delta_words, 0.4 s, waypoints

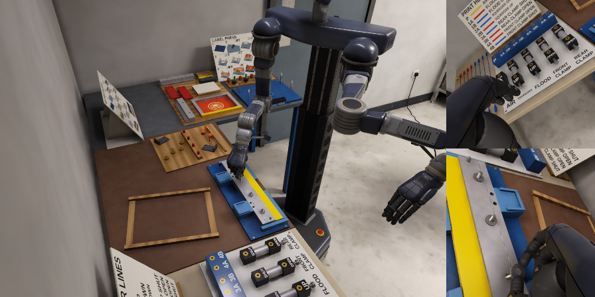R 66 947 1063, 0 100 0, -37 0 -93, 7, tips 18 31 107, 18 61 108, 6 44 63, -10 43 57, -22 42 51. L 530 740 676, 0 100 0, 91 0 42, 96, tips 15 12 123, 21 -106 124, 4 -106 125, -13 -107 122, -28 -104 102. Base. Camera 1014, -1 60 80, 100 1 0

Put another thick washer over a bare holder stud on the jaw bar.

R down 8 tipaway 0 close 7t500507497i501493496m500500500r500500500l500499501 L left 1 B501500500
